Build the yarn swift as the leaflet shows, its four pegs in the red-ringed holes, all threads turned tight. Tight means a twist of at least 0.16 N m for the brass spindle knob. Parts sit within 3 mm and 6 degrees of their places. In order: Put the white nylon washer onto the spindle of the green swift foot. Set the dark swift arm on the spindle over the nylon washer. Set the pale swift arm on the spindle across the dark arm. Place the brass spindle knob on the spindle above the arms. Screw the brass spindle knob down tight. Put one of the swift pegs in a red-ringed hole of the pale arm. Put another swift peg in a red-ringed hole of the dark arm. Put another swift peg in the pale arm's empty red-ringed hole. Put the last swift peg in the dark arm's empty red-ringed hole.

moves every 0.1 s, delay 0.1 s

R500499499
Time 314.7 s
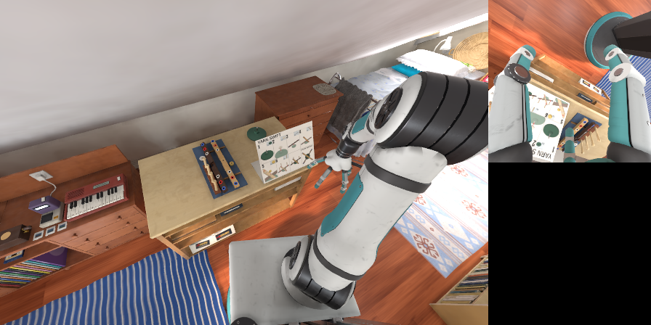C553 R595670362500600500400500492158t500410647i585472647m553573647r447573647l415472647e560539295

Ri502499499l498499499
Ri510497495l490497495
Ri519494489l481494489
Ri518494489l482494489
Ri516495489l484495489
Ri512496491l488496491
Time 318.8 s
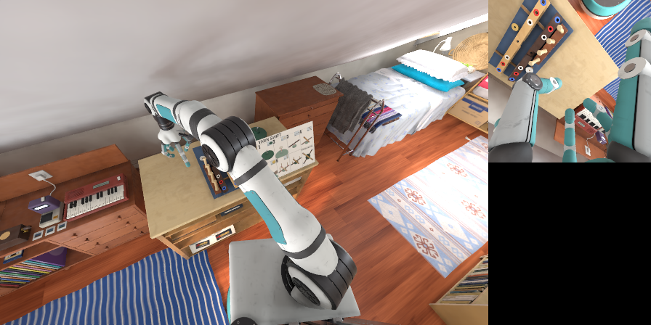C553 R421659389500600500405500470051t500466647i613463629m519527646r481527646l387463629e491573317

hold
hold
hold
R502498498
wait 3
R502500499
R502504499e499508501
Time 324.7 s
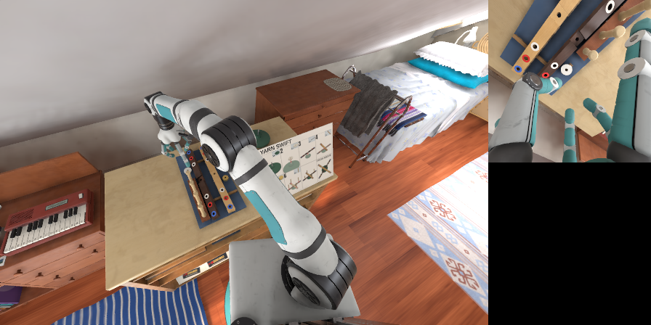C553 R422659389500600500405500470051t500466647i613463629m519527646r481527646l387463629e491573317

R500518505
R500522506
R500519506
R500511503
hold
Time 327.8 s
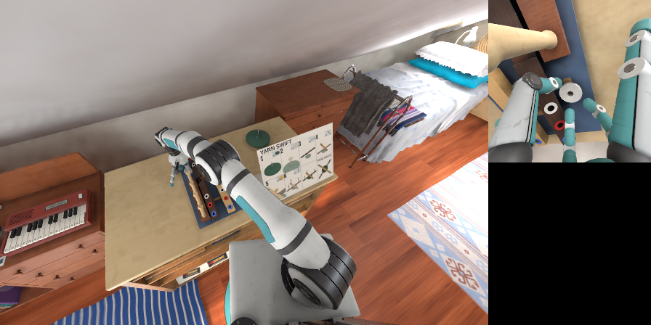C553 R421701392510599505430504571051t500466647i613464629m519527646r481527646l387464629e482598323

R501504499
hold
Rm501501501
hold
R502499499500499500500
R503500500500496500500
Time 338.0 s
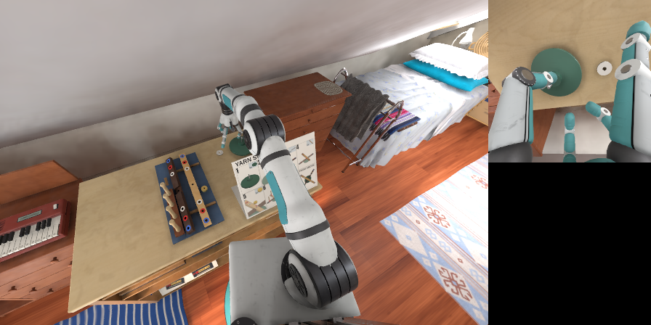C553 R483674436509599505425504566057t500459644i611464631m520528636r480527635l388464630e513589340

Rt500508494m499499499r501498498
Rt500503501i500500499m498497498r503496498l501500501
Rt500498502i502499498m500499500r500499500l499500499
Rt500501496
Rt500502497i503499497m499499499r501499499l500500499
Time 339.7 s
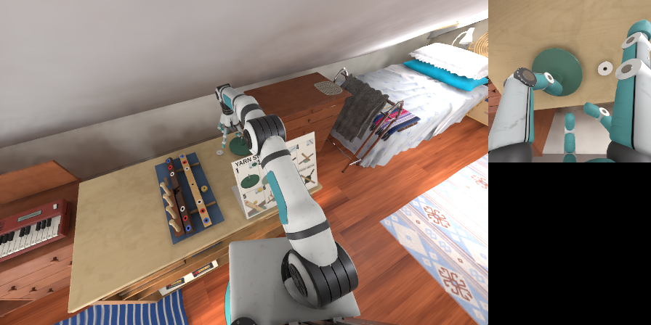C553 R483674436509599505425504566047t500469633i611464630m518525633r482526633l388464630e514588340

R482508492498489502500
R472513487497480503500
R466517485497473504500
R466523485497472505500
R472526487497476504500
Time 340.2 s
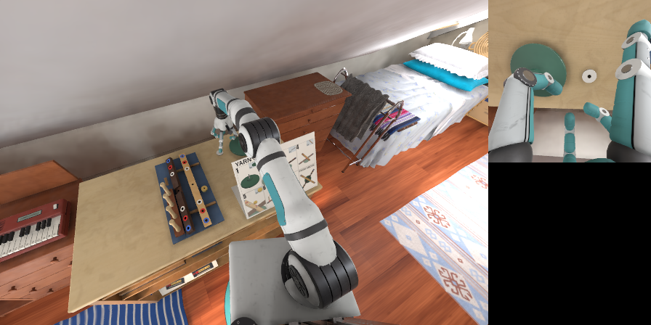C553 R470681431503600502408502538047t500469633i611463630m518525633r482526633l388464630e508593339

R483525492498486503500
R493519496
R498510498
hold
hold
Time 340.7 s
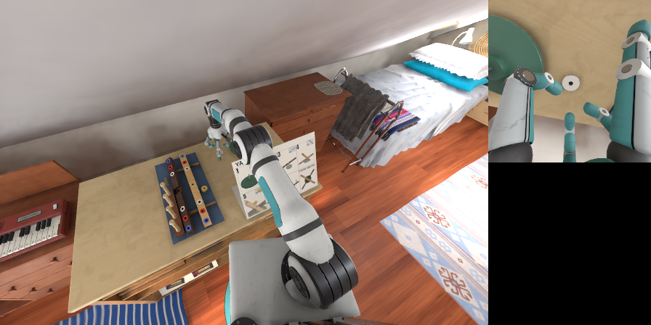C553 R463692428500600500402500522047t500469633i611463630m518525633r482526633l388464630e506599340

hold
R502508499
R502517499
R501524499
R501525499
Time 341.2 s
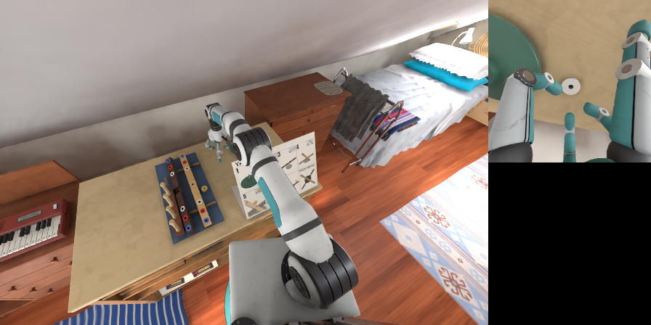C553 R463698428500600500402500522047t500469633i611463630m518525633r482526633l388464630e505603341

R501524499
R501519499
R501515499
R501510499
R501505499
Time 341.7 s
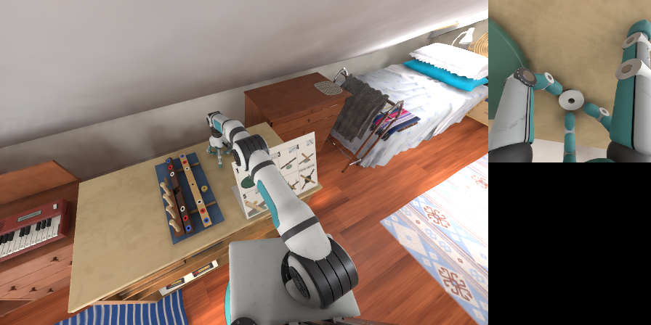C553 R463709428500600500402500522047t500469633i611463630m518525633r482526633l388464630e505610342

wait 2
Rm499499500r501498500
Rt500504500m497496500r503495500
Rt500507500m495493500r505493500
Rt500510500m493491500r506491500
Rt500506500m497496500r503496500
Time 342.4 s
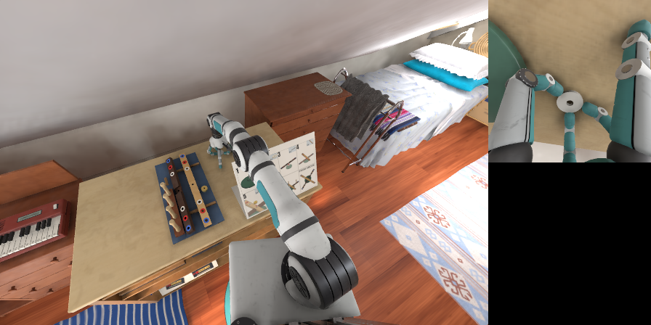C553 R463709428500600500402500522036t500473633i611463630m515521633r485521633l388464630e505610342

Rt500502498i501500499m499499498r501499498
Rt500504496i499501501m498498496r502498496l504501503
Ri496502504l506502505
Ri494502505l506502505
Ri495502504l506502505
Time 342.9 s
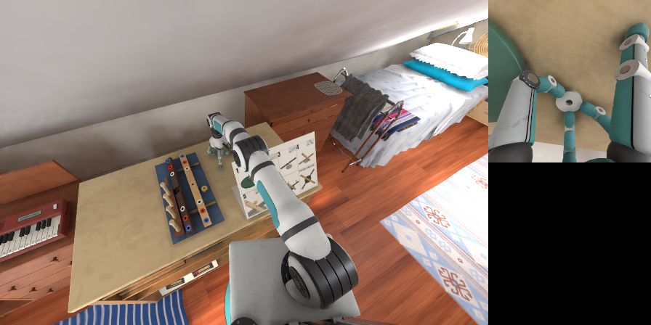C553 R463709428500600500402500522035t500474633i608465634m515521632r485520632l392465633e505611342

Ri495501504l506502505
Ri495501504m499498499r502498499l506502505
hold
R501499498i496501503l506502505
R501496498
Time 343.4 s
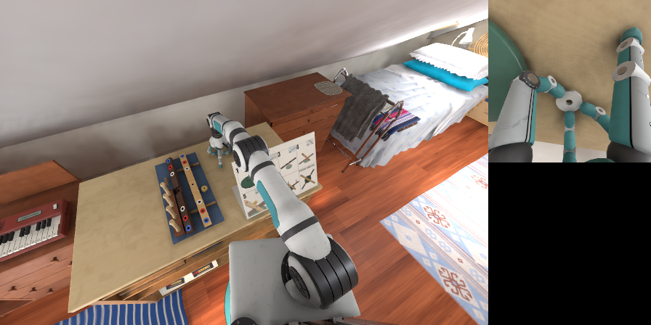C553 R463709428500600500402500522035t500475633i605466636m515521632r485520632l395466636e505610342

R501493499l504501503
R501491499l502500501
R501490499
R501492499
hold
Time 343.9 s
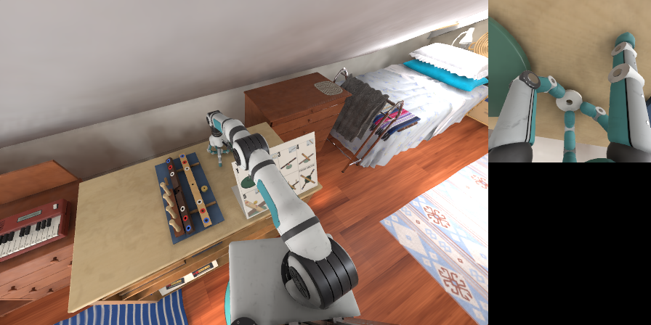C553 R463705428500600500402500522035t500475633i601467640m515521632r485520632l401468641e505607342

hold
hold
R501488499
R502475499
R504459499
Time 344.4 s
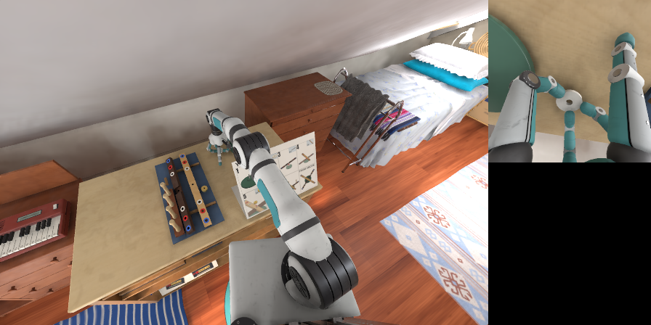C553 R463700428500600500402500522035t500475633i600467640m515521632r485520632l402468642e505604341

R509449501
R525450508
R541460513
R547471515
R544478515
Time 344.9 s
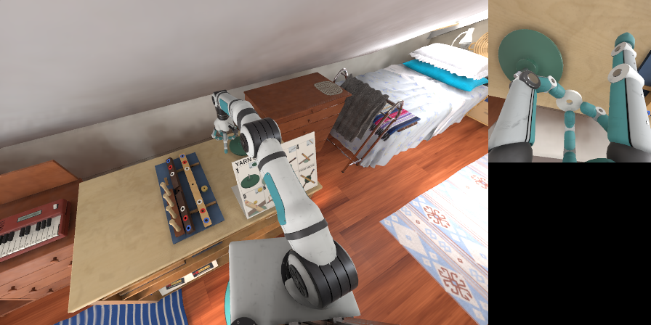C553 R477678433499600500402499522035t500475633i600467640m515521632r485520632l402468642e513590341

R534485511
R523490507
R511495502
R504497500
hold
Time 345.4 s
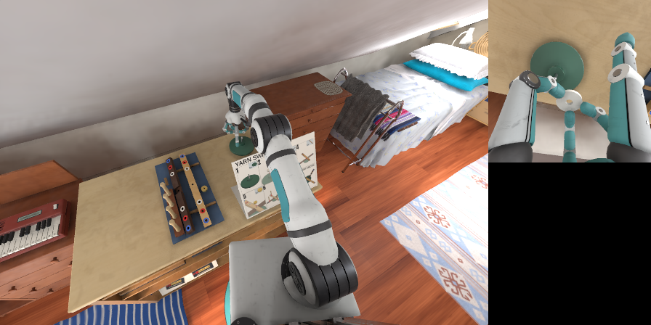C553 R488674437500600500402500522035t500475633i600467640m515521632r485520633l402468642e518589342

R501499499
hold
hold
B502496500
B506486500
B511476500
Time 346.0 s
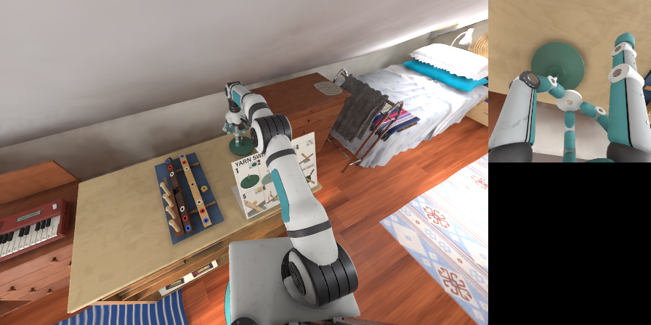C553 R489674437500600500402500522035t500475633i600467640m515521632r485520633l402468642e520589343

B511475500
B507484500
hold
hold
hold
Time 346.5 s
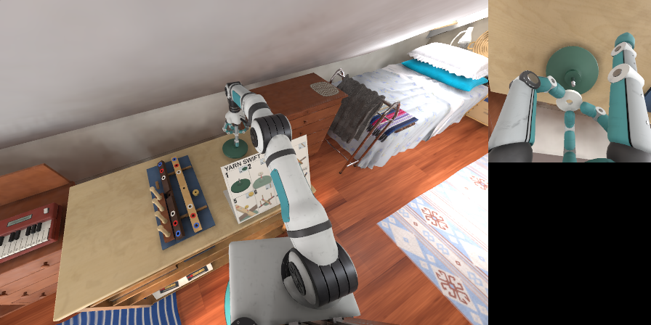C553 R488674437500600500402500522035t500475633i600467640m515521632r485520633l402468642e518589342

hold
hold
hold
hold
hold
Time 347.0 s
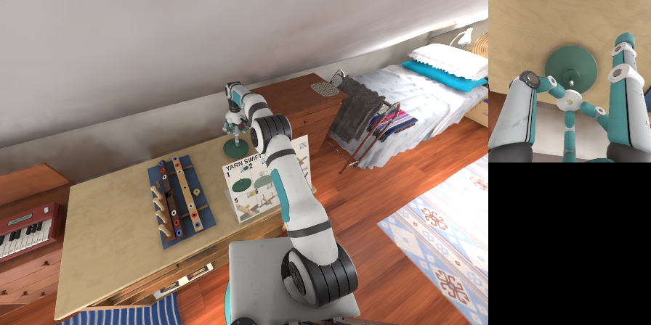C553 R488674437500600500402500522035t500475633i600467640m515521632r485520633l402468642e518589342

R499509498
R497520497
R497523497
R499519498
R501514499
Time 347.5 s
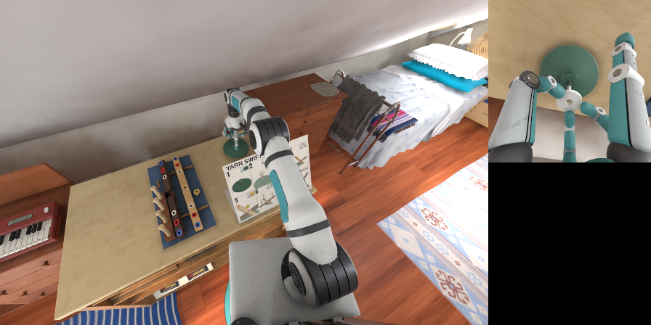C553 R486683437500600500402500522035t500475633i600467640m515521632r485520632l402468642e517593343

R502511499
R502507499501500500500
R501505499
R501504499
R501505499
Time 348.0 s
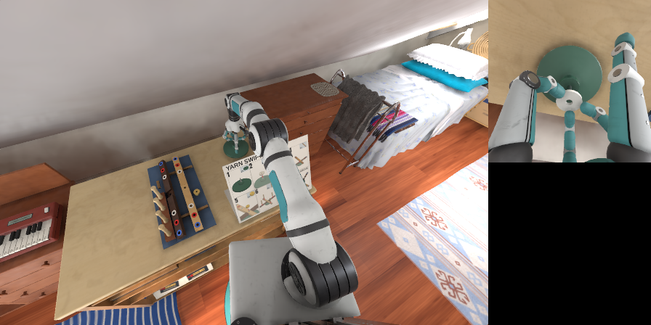C553 R487688437500600500402500522035t500475633i600467640m515521632r485520632l402468642e517595343

R501505499
R501505498
R501504498
R501503499
R501502499
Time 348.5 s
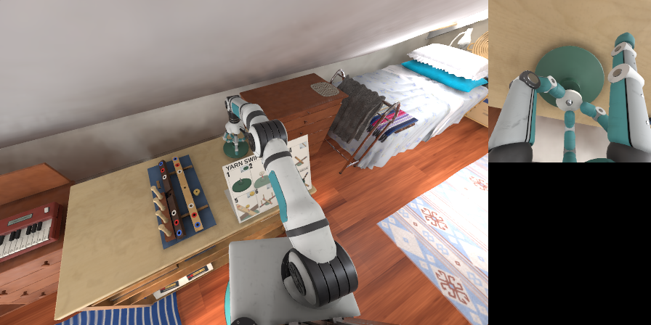C553 R487690437500600500402500522035t500475633i600467640m515521632r485520632l402468642e517596344

R501502499
R501502499
hold
R501500499
hold
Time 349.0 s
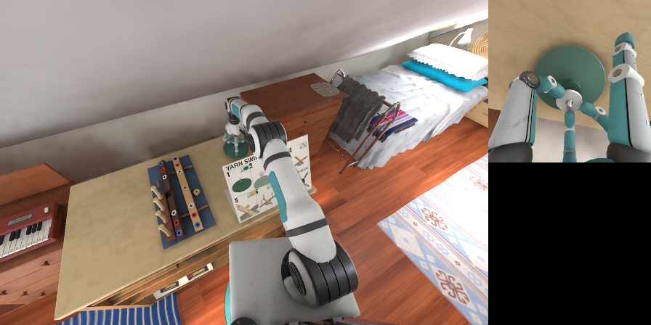C553 R487692437500600500402500522035t500475633i600467640m515521632r485520632l402468642e517597344

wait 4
R501498498
hold
hold
hold
R501504499
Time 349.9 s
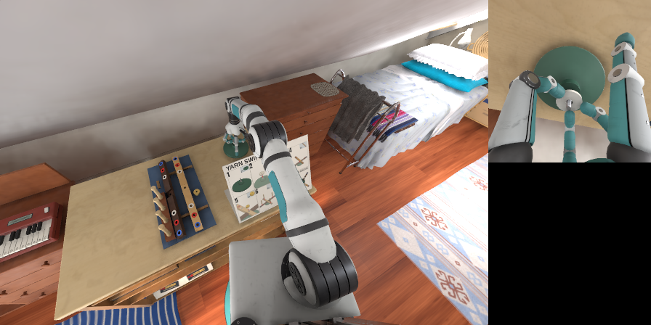C553 R487692436500600500402500522035t500475633i600467640m515521632r485520633l402468642e517597344

R501508499
R501510499
R501508499
R501506499
R501503499
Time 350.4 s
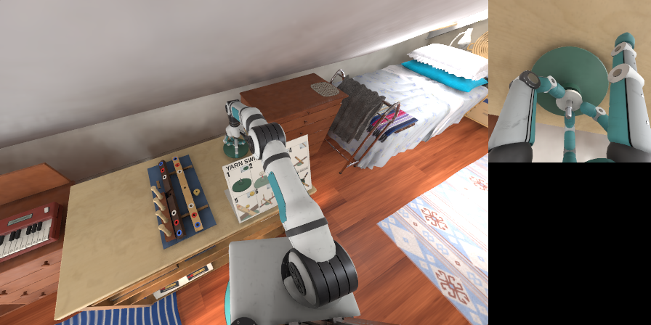C553 R487697436500600500402500522035t500475633i600467640m515521632r485520633l402468642e517600345

hold
R501499499
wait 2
Rt500502499i501500499m499499500r501499500l498499499
Rt500499500i501500500m500499500r500499500l499500500
Rm500501500r500501500
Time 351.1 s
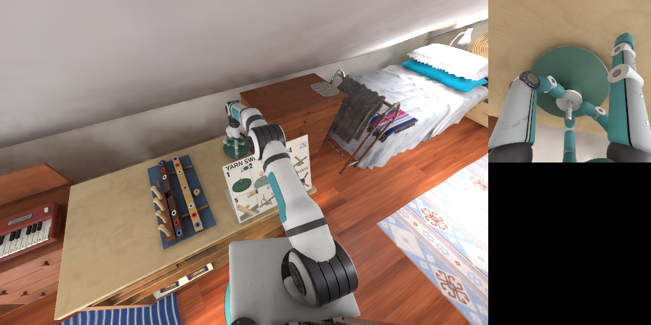C553 R487697437500600500402500522035t500475633i599468640m515521633r485520633l402468641e516600345

Rm501501500r499501500
Rt500497500i504499497m502503500r498503500l496499498
Rt500495500i508497494m504505500r496505500l491497493
Rt500495500i509497493m503504500r497504500l493497495
Ri508497493l489496491
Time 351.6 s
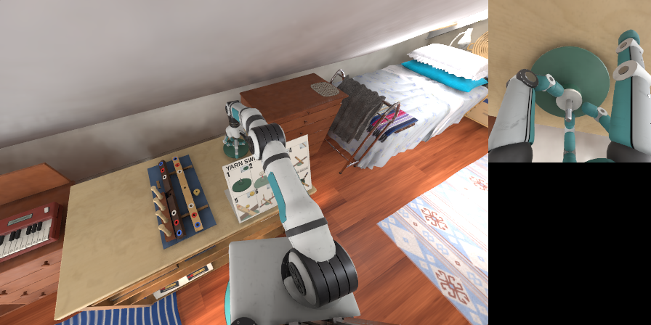C553 R487697437500600500402500522045t500470633i607465635m518525633r482524633l397467637e516600345

Ri505498495l491497493
Ri503499497
Ri504499496l496499496
Ri503499498
Rl497499497
Ri503499497l498499498
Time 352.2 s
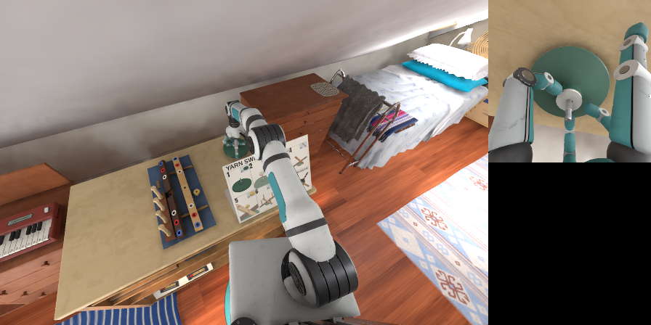C553 R487697437500600500402500522047t500468633i610464632m518526633r482525633l390464632e516600345

hold
R501494499l497499497
R501487499
R501478499
R501470499l497499497
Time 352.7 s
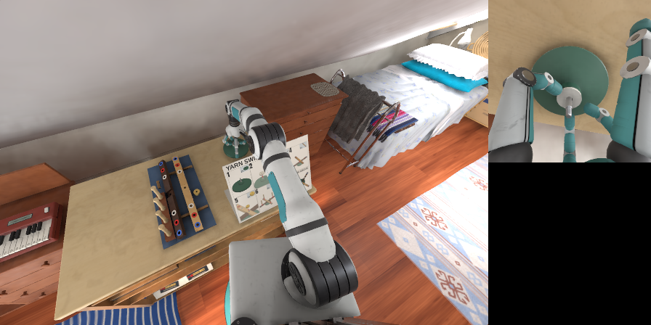C553 R487694437500600500402500522047t500468633i612463629m518526633r482525633l389464631e517597344

R501470498
R501476498
R501485499
hold
hold
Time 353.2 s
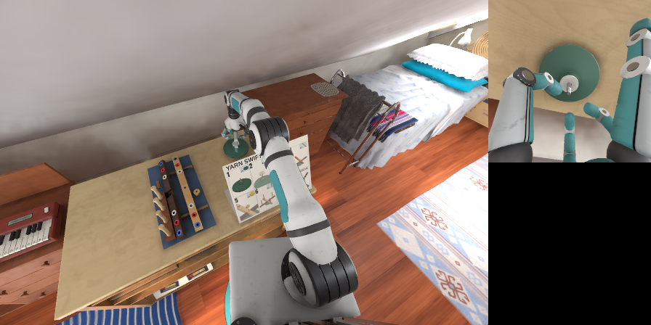C553 R486682437500600501402500522047t500468633i613463629m518526633r482525633l389464631e517592343

hold
Rt500498502m501502502r499502502
Rt500486510m509512510r491512510
Rt500467516m521529516r479529516
Rt500455513m530540512r470541512
Rt500460505m526535504r474536504
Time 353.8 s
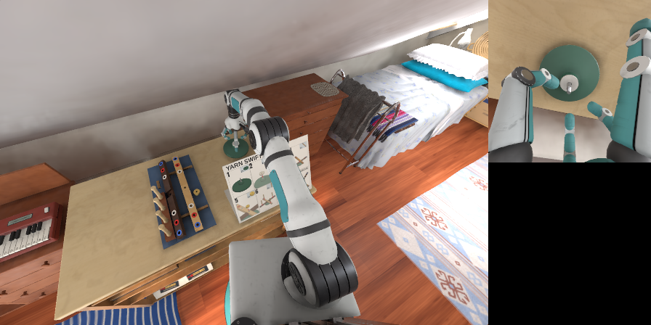C553 R486682437500600500402500522092t500446647i613463629m532544647r468544647l389464631e517592343

Rt500472498
hold
hold
Rt500498499m501501499r499501499
hold
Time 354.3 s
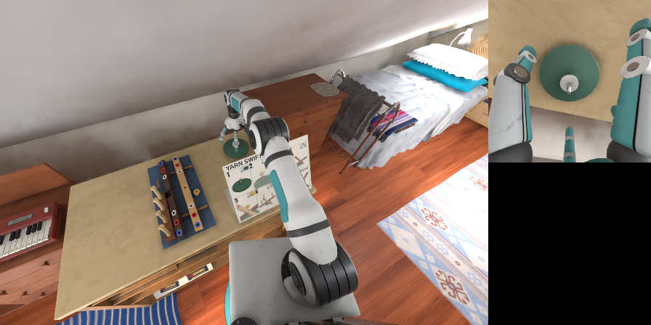C553 R486682437500600500402500522158t500410647i613463629m553572647r447572647l389464631e517592343

R498498496t500506500m499498500r501498500l499500499
R489499489500499500500t500510500m496496500r504495500
R477499479500498499500t500512500m495493500r505493500
R464500468501496498500t500510499m494492499r506492499l498499498
R455500461502495497500t500507499m494492499r506492499
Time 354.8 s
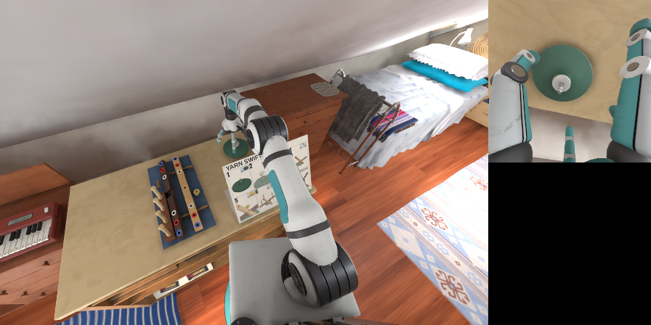C553 R479683430501600501402501520146t500421647i613463629m548566647r452566647l390464632e512586338

R450500457501493497500t500505500m494492500r506492500
R449500456501492497500t500504500m494491500r506491500
R449500456501492496500t500505500m493491500r507491500
R449500456501492496500t500506500m493490500r507491500
R449501456501492496500t500507500m493491500r507491500
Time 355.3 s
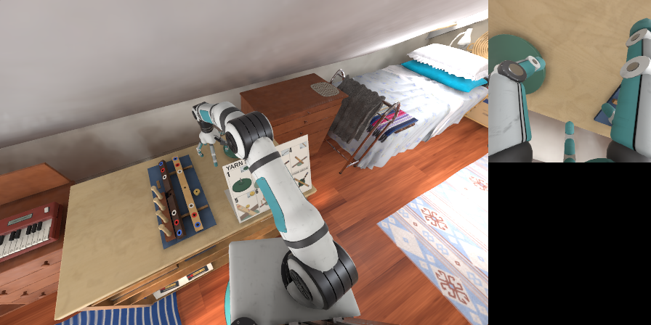C553 R449683406508600504400508505115t500431646i613463629m538552647r462552647l388464630e498579327

R450501456501492496500t500508500m493491500r507491500
R449500456501492496500t500508500m493491500r507490500
R450500457501493497500t500508500m493490500r507490500
R454501460500494498500t500508500m493490500r507490500
R461500466500496498500t500509500m493490500r507490500
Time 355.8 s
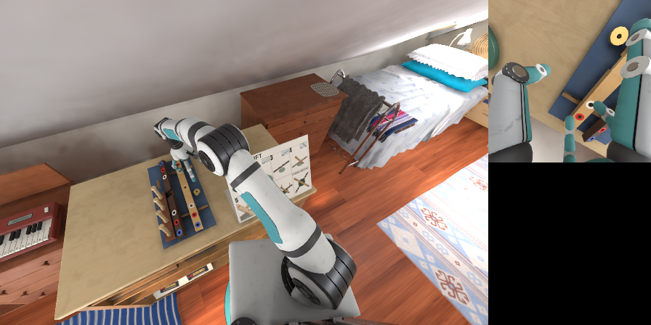C553 R424684385514599508401515493088t500442646i613463629m529540647r471540647l388464630e484582316

R472500475500497499500t500510500m493490500r507490500
R483500484t500510500m493490500r507490500
R494499493t500511500m497496500r503496500
R500498498500500500500t500511500m497496500r503496500
Rt500511500
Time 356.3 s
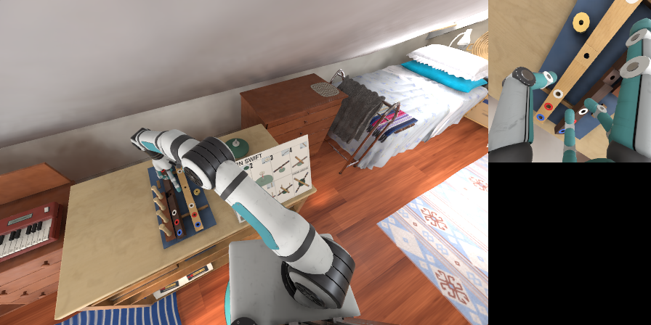C553 R413685376515598508402516489058t500458646i613463629m520528647r480528647l388464630e479585313

R501499499t500501499m498497499r502497499
Rt500511496i497501503m493490496r507490496l501500501 B500501500
Rt500502500i501500500m500499500r500499500l499500499 B497508500
Rm501502501r499502501 B493518500
Rm502503501r498503501 B489528500
